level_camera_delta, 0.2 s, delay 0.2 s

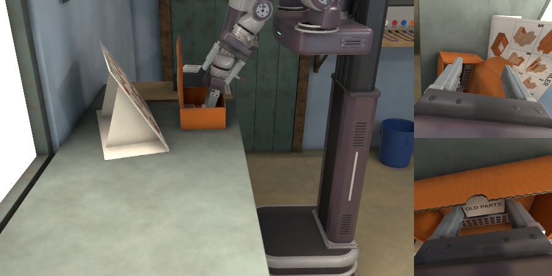R 1 536 1418, -30 96 0, 3 1 -100, 80. L 29 362 1250, -55 83 -8, -82 -56 -12, 75. Base. Camera 574, 0 42 91, 100 1 0

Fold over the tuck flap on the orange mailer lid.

R515455500489502491500 L500500500500500500500 B500500500
